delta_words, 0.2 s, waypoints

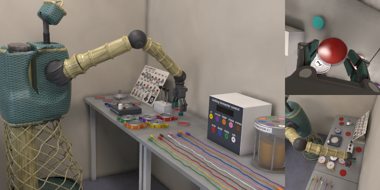R 269 704 2569, 1 100 2, 50 1 -86, 86. Base. Camera 780, 0 23 97, 100 -2 0

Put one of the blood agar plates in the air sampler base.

R left 52 up 12 away 1 ccw 2 tipleft 1 close 3 B500500500
